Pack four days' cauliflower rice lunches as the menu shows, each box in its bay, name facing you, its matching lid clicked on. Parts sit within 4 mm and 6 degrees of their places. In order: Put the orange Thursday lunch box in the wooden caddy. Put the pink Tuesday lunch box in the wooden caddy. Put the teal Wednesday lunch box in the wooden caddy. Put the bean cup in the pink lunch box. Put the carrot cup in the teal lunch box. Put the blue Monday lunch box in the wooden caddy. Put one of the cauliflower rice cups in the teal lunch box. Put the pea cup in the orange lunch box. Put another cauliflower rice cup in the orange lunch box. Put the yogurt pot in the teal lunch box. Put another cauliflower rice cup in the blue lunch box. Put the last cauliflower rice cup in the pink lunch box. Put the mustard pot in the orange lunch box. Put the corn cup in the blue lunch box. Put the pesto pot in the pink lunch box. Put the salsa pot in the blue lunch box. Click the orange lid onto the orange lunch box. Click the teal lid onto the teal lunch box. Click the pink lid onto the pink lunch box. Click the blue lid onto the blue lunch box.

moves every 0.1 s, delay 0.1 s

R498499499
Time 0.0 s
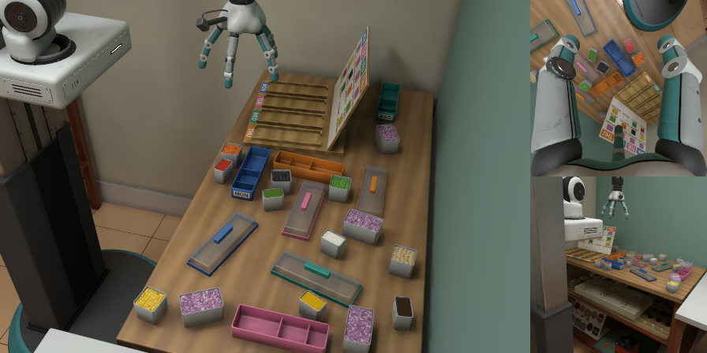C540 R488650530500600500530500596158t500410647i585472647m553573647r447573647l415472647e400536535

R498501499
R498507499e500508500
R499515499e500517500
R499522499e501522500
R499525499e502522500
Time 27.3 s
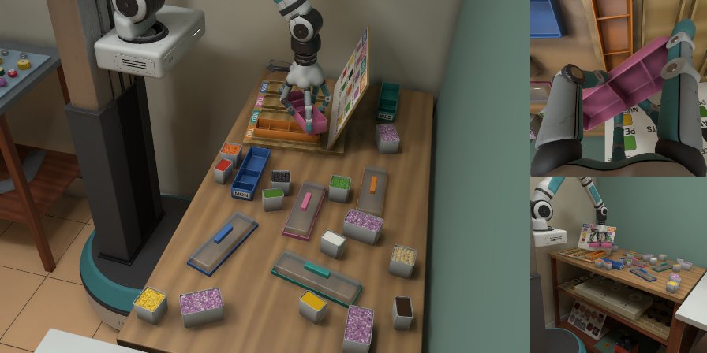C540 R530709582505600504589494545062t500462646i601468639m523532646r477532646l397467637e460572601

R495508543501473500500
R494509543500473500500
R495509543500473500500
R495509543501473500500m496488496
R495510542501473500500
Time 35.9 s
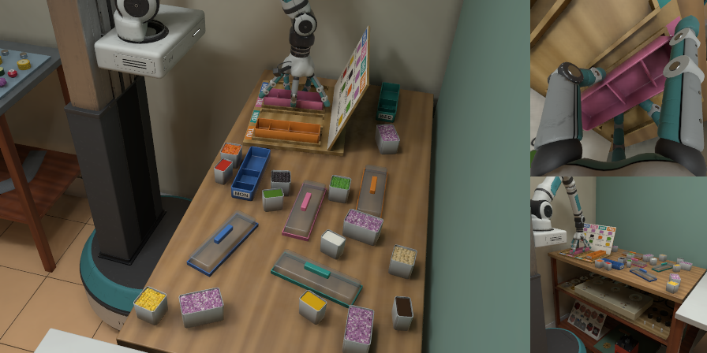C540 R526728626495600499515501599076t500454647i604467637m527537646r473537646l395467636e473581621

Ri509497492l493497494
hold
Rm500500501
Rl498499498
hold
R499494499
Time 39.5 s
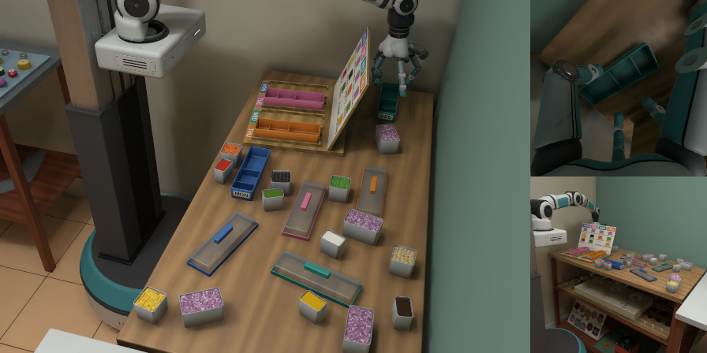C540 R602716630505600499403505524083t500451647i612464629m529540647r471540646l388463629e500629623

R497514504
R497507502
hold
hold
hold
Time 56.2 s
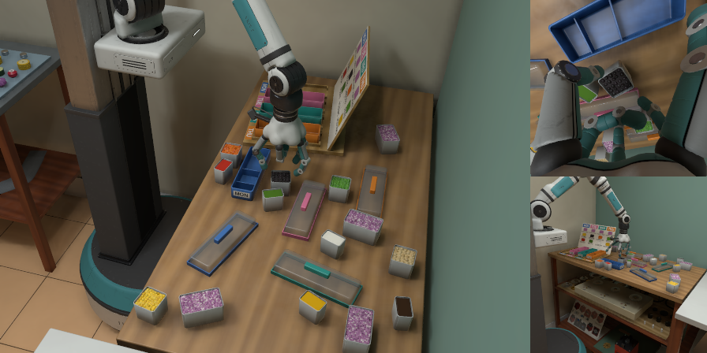C540 R514719524500600500600500502070t500453646i610464630m524533647r476533647l520506593e461584573

hold
hold
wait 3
R500499502
hold
hold
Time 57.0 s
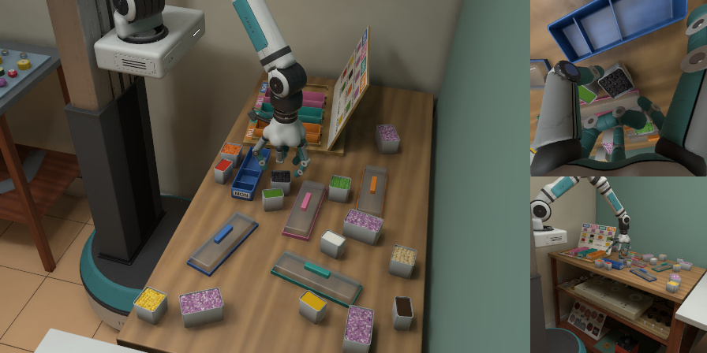C540 R514719525500600500600500502070t500453646i610464630m524533647r476533647l520506593e461584573

hold
R500505500
R501511500
R501516500
R500517499
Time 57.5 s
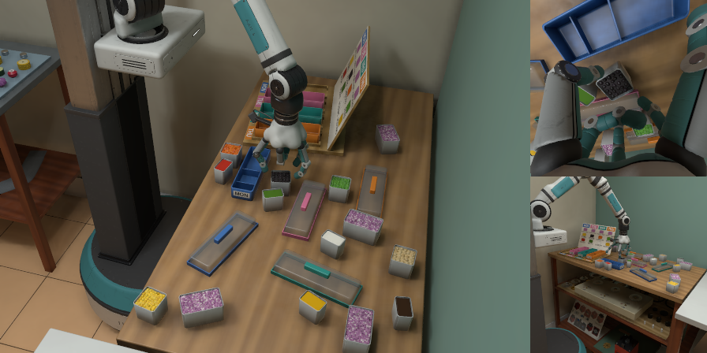C540 R515723525500600500600500502070t500453646i610464630m524533647r476533647l520506593e463587572

R499514500
R499510501
hold
R499501500
hold
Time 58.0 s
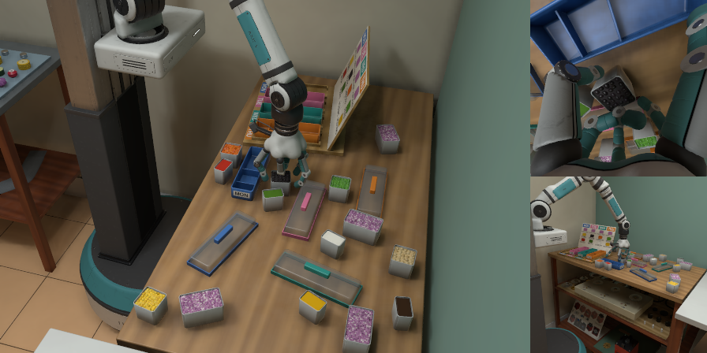C540 R515728524500600500600500502070t500453646i610464630m524533647r476533647l520506593e464590570

hold
Rt500511500m494491500r506491500
Rt500512500
hold
Rt500506500
Rt500508499m496495498r502497499
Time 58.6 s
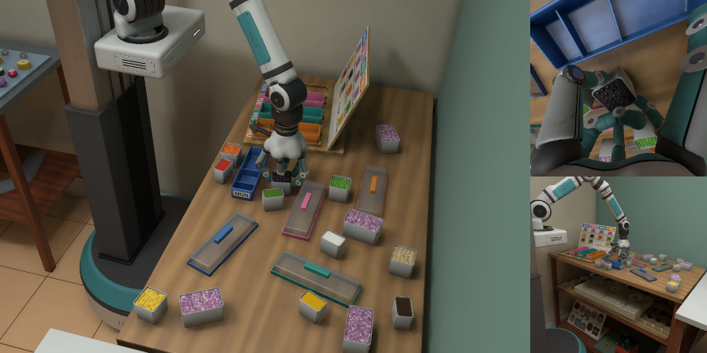C540 R515728524500600500600500502053t500463647i610464630m519527647r481526647l520506593e464590570

Rt500510499m495493498r503496499
Rt500512497m494490496r504495498
Rt500513496m494488496r505493498
Rt500513494m493486494r505492496
Rt500513493m493483493r505490496
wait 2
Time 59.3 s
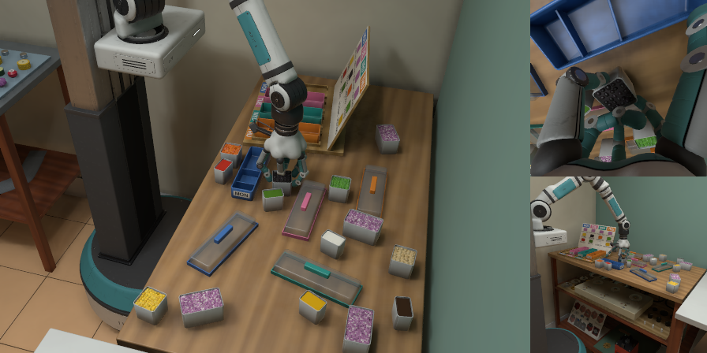C540 R515729524500600500600500502050t500464647i610464630m519526647r482526647l520506593e464590570

R499492501
R499484503
R500476511500505500500
R500472522500511500500
R501472534500516500500
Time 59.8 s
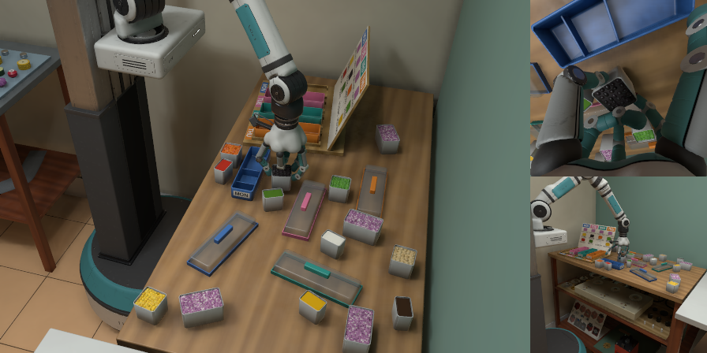C540 R515721528500600500600500497050t500463646i610464630m519525647r482525647l520506593e461583575

R501476543500520500500
R501481546501523500500
R501485547501523500500
R502488547501523500500
R501489548501524500500
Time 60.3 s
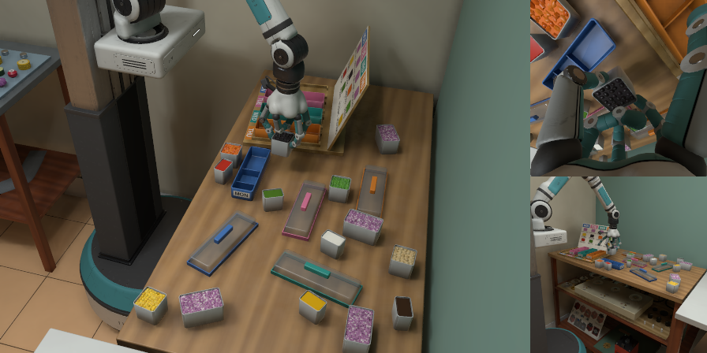C540 R516711551500600500591500459050t500463646i610464630m519525647r482525647l520506593e457573590

R501491548500524500500
R501492548500524500500
R501491548501524500500
R501490547501523500500
R501491547501523500500
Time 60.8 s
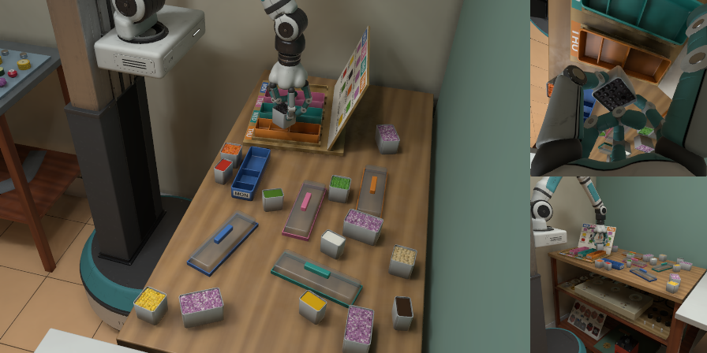C540 R517706577500600500564500423050t500463646i610464630m519525647r482525647l520506593e453567603

R501492547501524500500
R501493547501524500500
R501496548501524500500
R501499548501524500500
R501502546501523500500
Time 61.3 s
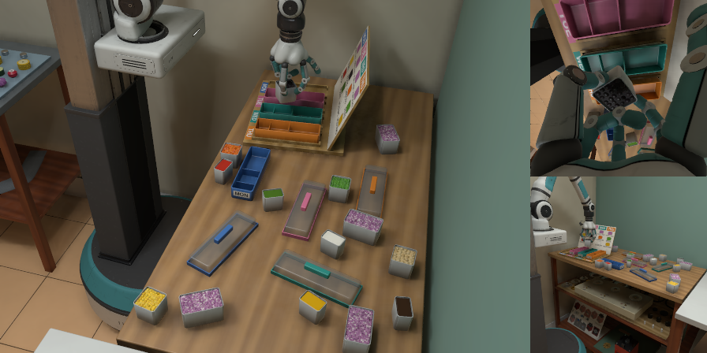C540 R519703604499600500525500403050t500463646i610464630m519525647r482525647l520506593e451565613

R501506542501521500500
R500509537501519500500
R500513527500514500500
R500515518500509500500
R499514509501505499500
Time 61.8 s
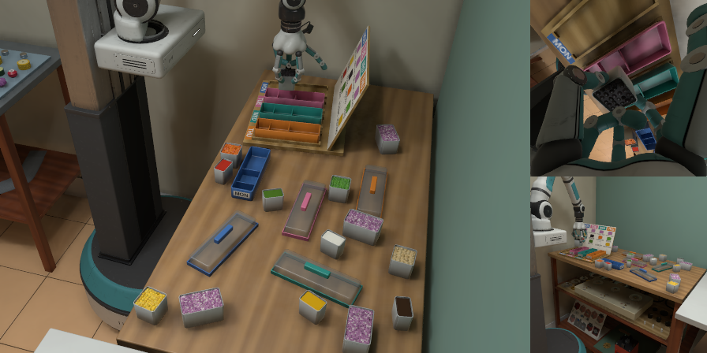C540 R520709623499600500492499400050t500463646i610464630m519525647r482525647l520506593e456568619

R499510503501502499500
R498505500
hold
hold
hold
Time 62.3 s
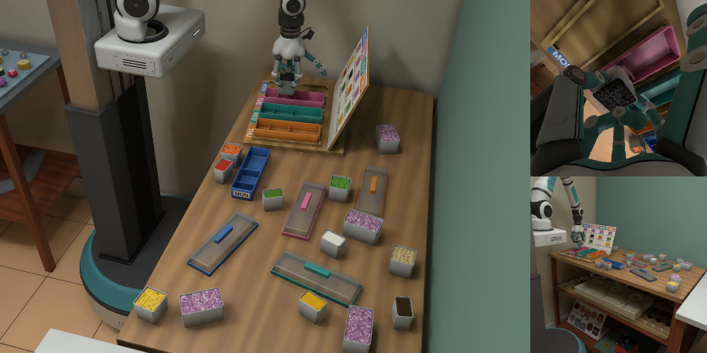C540 R520713625500600500489500401050t500463646i610464630m519525647r482525647l520506593e458569620

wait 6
R499499498
hold
hold
hold
R499503500500502500500
R499508500500503500500
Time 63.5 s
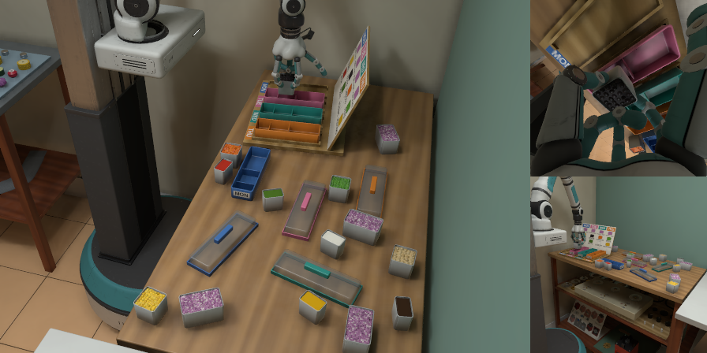C540 R520713625500600500488500401050t500463646i610464630m519525647r482525647l520506593e458569620

R499512500
R500513500
R499513499
R499513499
R499511499
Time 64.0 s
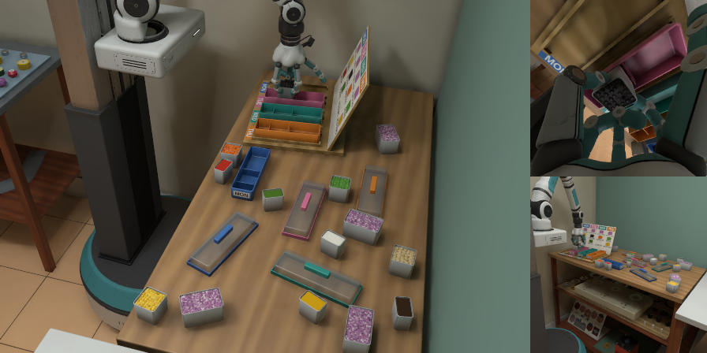C540 R520720625499600500486500401050t500463646i610464630m519525647r482525647l520506593e464573620

R499508500
R499504500
hold
Rt500504501m499499500r500499500
Rt500506501m498499500
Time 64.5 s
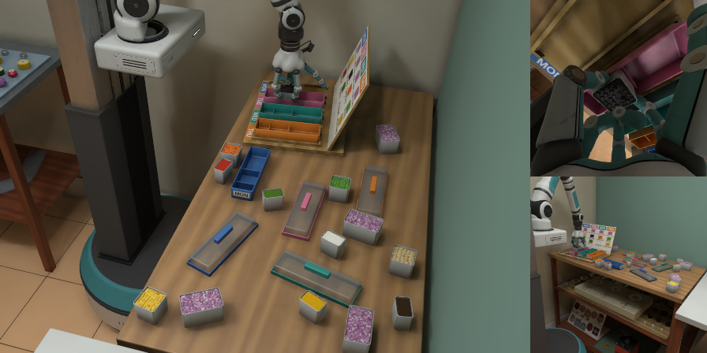C540 R520723625500600500486500401050t500463646i610464630m519525647r482525647l520506593e466574620

R498500499t500493500m505507500r495507500
Rt500484497m508511499r492510499
Rt500483494m508509498
Rt500489498m508510499r493509499
Rt500501500m501502500r499502500
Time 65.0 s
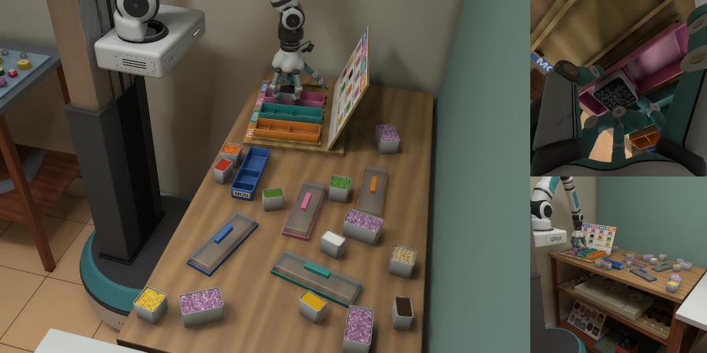C540 R520724625499600500486500401075t500448644i610464630m525534646r475534646l520506593e466574620

Rt500506503m498498501r501499501
Rr502497501
hold
Rm499498500r501498500
Rt500501500
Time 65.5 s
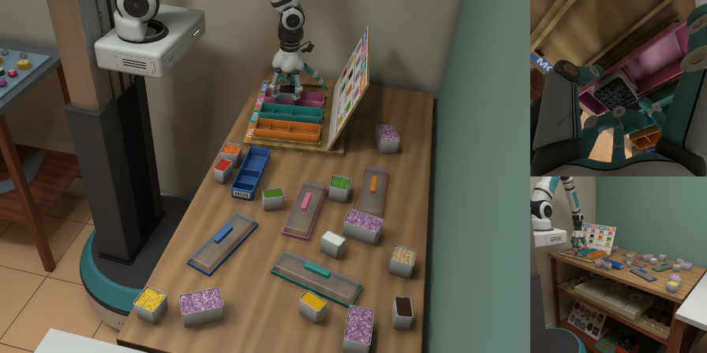C540 R520724625499600500486500401070t500453647i610464630m524533646r476533647l520506593e466574620

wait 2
R499493500
R498486498
R495477492
R490470484
R482471470500501500500
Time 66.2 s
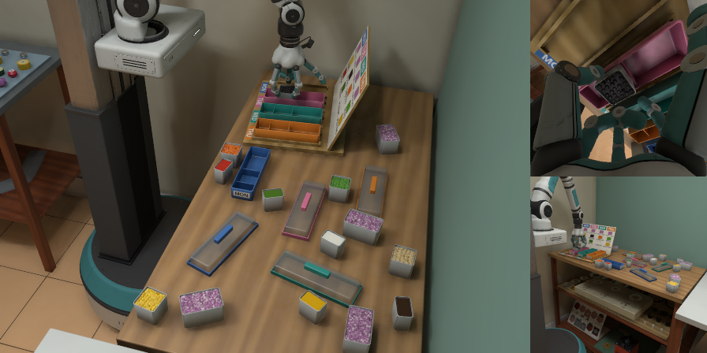C540 R519716623500600500486500401070t500453647i610464630m524533646r476533647l520506593e458569618

R475476457500502500500
R471484449500502500500
R469490446
R469496445499502500500
R469499445
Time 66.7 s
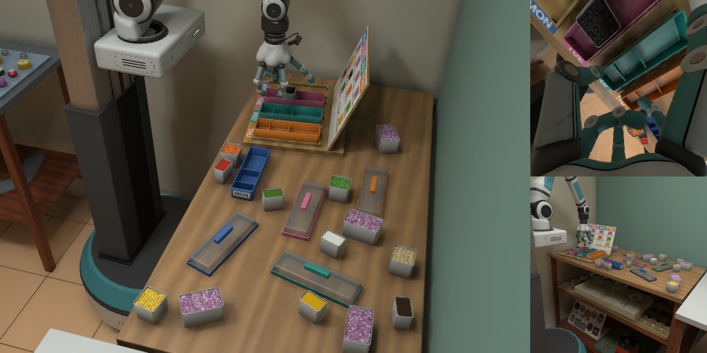C540 R505707598500600501483501401070t500453647i610464630m524533646r476533647l520506593e444563609

R468500445499502500500
R468501445
R469504445499501501500
R470508447499502501500
R473513452
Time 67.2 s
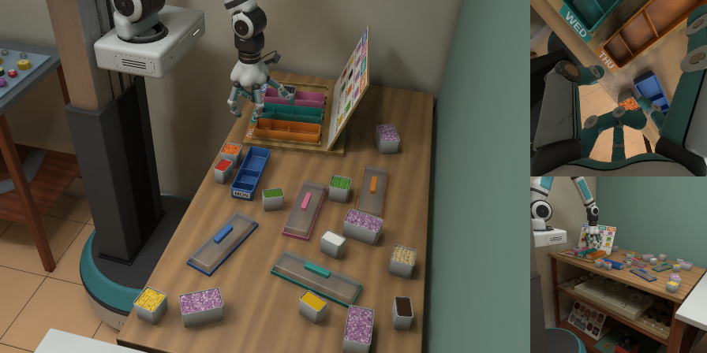C540 R488708569500600501480501402070t500453647i610464630m524533646r476533647l520506593e438562599

R476517459499501500500
R483519470
R489519480
R494516490
R497511495
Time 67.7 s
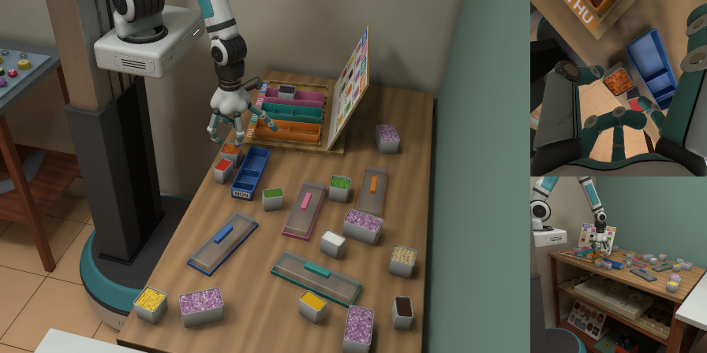C540 R479717552500600501479501402070t500453647i610464630m524533646r476533647l520506593e442567587

R498505499
R499501500
hold
hold
hold
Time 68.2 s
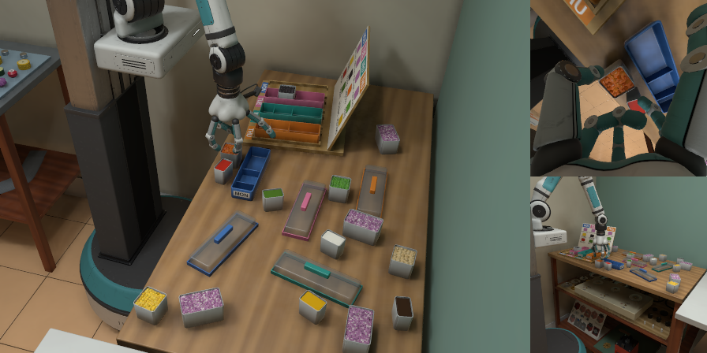C540 R479720552500600500479500402070t500453647i610464630m524533646r476533647l520506593e443568586

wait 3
R499505500500501500500
R499511500
R499515499
R499516499500500500500
R499514500
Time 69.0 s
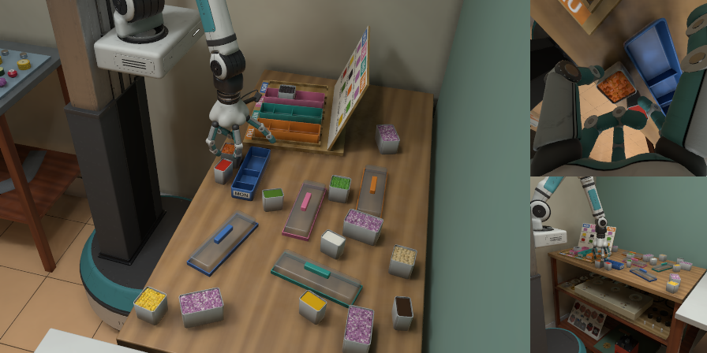C540 R479726552500600500478500403070t500453647i610464630m524533646r476533647l520506593e447571582

R499510500
hold
hold
hold
Rt500512500m494492500r506492500
R499500500
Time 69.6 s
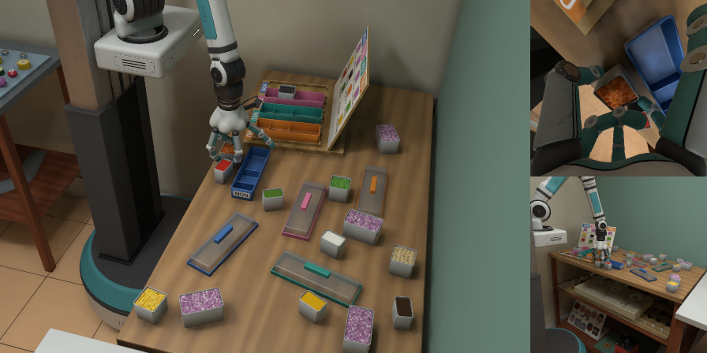C540 R479728552500600500478500403069t500453647i610464630m524533646r476533647l520506593e449573581

hold
Rt500505500
Rt500507499m496495500r504495499
Rt500509498m495493499r505493498
Rt500510497m493491498r506491497
Rt500511496m493490497r507490496
Rt500513495m493489496r507489496
Rt500514494m494488494r507488495
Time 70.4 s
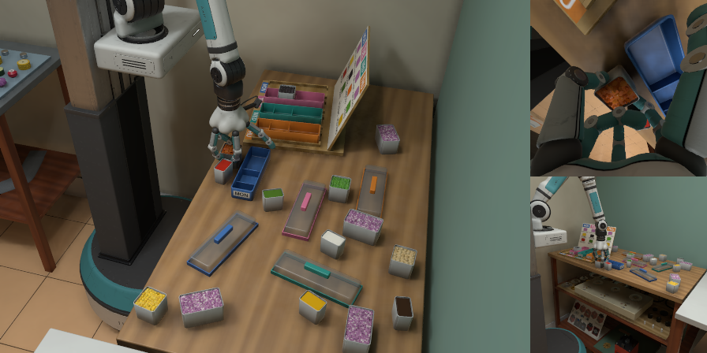C540 R479728552500600500478500403049t500463647i610464630m517525648r482525647l520506593e449573581

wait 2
R499492501
R500484503
R504473512
R510465524500499500500
R521465536
